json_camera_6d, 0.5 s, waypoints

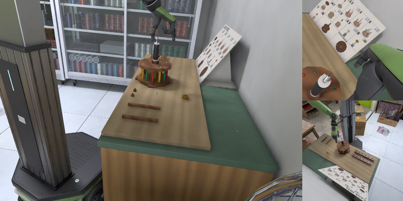R 55 -280 923, -7 87 48, 95 -10 31, 55, tips 18 0 124, 14 98 125, 7 43 74, -10 40 66. Base. Camera 1169, 7 -88 -48
{"arm": {"position": [0.055, -0.280, 0.923], "rotation": [-0.315, -0.477, 0.821, 0.947, -0.098, 0.307], "gripper": 0.055, "thumb": [0.018, 0.000, 0.124], "index": [0.014, 0.098, 0.125], "middle": [0.007, 0.043, 0.074], "ring": [-0.010, 0.040, 0.066]}, "base": [0.000, 0.000, 0.000]}

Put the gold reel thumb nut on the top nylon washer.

{"arm": {"position": [0.055, -0.280, 0.923], "rotation": [-0.315, -0.477, 0.821, 0.947, -0.098, 0.307], "gripper": 0.072, "thumb": [0.015, -0.013, 0.123], "index": [0.015, 0.106, 0.124], "middle": [0.007, 0.043, 0.074], "ring": [-0.010, 0.040, 0.066]}, "base": [0.000, 0.000, 0.000]}
